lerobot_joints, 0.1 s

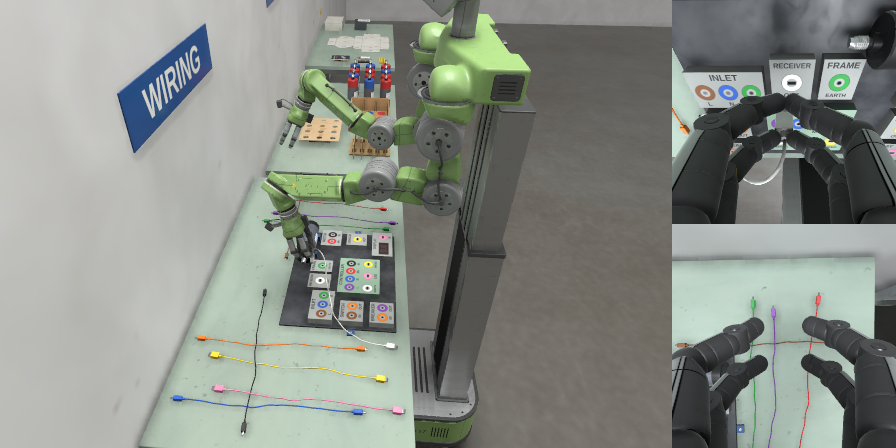R joints 20 -10 71 63 53 -127 118, 568 -336 1123, 41 0 -91, 1 -100 0, 30, tips 18 -23 147, 18 23 147, -18 23 147, -18 -23 147. L joints -11 -9 90 2 46 -125 142, 444 120 957, -30 2 -95, -4 -100 -1, 0, tips 18 7 146, 18 -6 146, -18 -10 148, -18 10 148. Torso joints 841. Base. Camera 250 1275 1925, 7 -80 -59, -100 -8 0
{"right_j1.pos": 19.9, "right_j2.pos": -10.0, "right_j3.pos": 71.1, "right_j4.pos": 63.3, "right_j5.pos": 53.4, "right_j6.pos": -126.9, "right_j7.pos": 118.1, "right_grip.pos": 24, "right_thumb_x.pos": 18.4, "right_thumb_y.pos": -23.3, "right_thumb_z.pos": 146.9, "right_index_x.pos": 18.4, "right_index_y.pos": 23.0, "right_index_z.pos": 146.8, "right_middle_x.pos": -18.4, "right_middle_y.pos": 23.0, "right_middle_z.pos": 146.8, "right_ring_x.pos": -18.4, "right_ring_y.pos": -23.0, "right_ring_z.pos": 146.7, "left_j1.pos": -10.6, "left_j2.pos": -9.1, "left_j3.pos": 90.2, "left_j4.pos": 2.0, "left_j5.pos": 45.8, "left_j6.pos": -124.9, "left_j7.pos": 142.3, "left_grip.pos": 0, "left_thumb_x.pos": 18.4, "left_thumb_y.pos": 6.9, "left_thumb_z.pos": 145.8, "left_index_x.pos": 18.4, "left_index_y.pos": -6.3, "left_index_z.pos": 145.8, "left_middle_x.pos": -18.4, "left_middle_y.pos": -9.8, "left_middle_z.pos": 147.8, "left_ring_x.pos": -18.4, "left_ring_y.pos": 10.4, "left_ring_z.pos": 147.7, "t1.pos": 840.8, "forward.pos": 0.0, "left.pos": 0.0, "turn_left.pos": 0.0}

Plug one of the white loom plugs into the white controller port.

{"right_j1.pos": 19.8, "right_j2.pos": -9.6, "right_j3.pos": 70.8, "right_j4.pos": 63.1, "right_j5.pos": 53.1, "right_j6.pos": -126.6, "right_j7.pos": 118.1, "right_grip.pos": 24, "right_thumb_x.pos": 18.4, "right_thumb_y.pos": -23.2, "right_thumb_z.pos": 146.9, "right_index_x.pos": 18.4, "right_index_y.pos": 23.2, "right_index_z.pos": 146.9, "right_middle_x.pos": -18.4, "right_middle_y.pos": 23.3, "right_middle_z.pos": 146.9, "right_ring_x.pos": -18.4, "right_ring_y.pos": -23.3, "right_ring_z.pos": 146.9, "left_j1.pos": -13.3, "left_j2.pos": -28.0, "left_j3.pos": 96.8, "left_j4.pos": 18.8, "left_j5.pos": 53.3, "left_j6.pos": -133.4, "left_j7.pos": 151.6, "left_grip.pos": 0, "left_thumb_x.pos": 18.4, "left_thumb_y.pos": 5.4, "left_thumb_z.pos": 145.2, "left_index_x.pos": 18.4, "left_index_y.pos": -3.1, "left_index_z.pos": 144.6, "left_middle_x.pos": -18.4, "left_middle_y.pos": -2.7, "left_middle_z.pos": 144.8, "left_ring_x.pos": -18.4, "left_ring_y.pos": 3.4, "left_ring_z.pos": 144.7, "t1.pos": 840.7, "forward.pos": -0.1, "left.pos": 0.0, "turn_left.pos": 0.0}
